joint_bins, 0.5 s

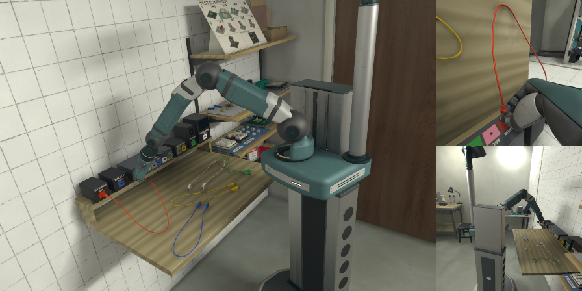R joints 49 49 90 5 -96, 473 -527 932, -11 -78 -61, 78 31 -54, 1, tips 16 36 124, 16 59 126, 7 45 64. Torso joints 697. Base. Camera 818 728 1589, -48 -78 -40, -82 56 -11

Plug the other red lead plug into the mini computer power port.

129 133 115 140 128 0 128 128 128 128 128 128 128 128 128 128 128 128 128
